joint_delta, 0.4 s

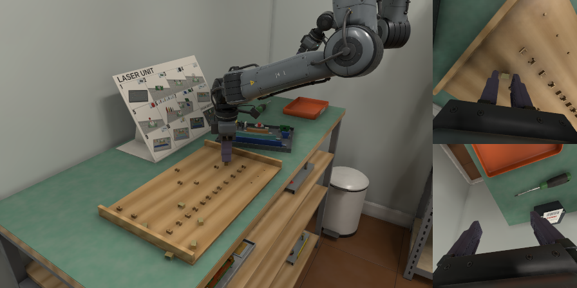R joints -9 -6 41 109 -54 -66 15, 397 -401 203, 48 -1 -88, 1 100 0, 94. L joints -21 9 6 93 -32 -70 70, 275 299 41, 0 0 -100, -67 74 0, 26. Torso joints 728. Base. Camera -256 975 499, 58 -69 -44, -76 -64 0

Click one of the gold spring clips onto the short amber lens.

L507511483472522523497500 B500500500
